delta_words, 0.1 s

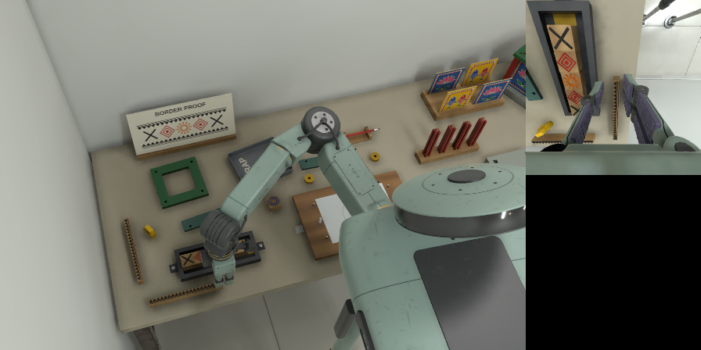R -74 1373 586, -2 100 1, 28 1 -96, 32. Base. Camera 1446, 2 84 54, 100 -2 0

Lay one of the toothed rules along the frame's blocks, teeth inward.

R left 4 down 8 near 8 tipright 1 B500500500
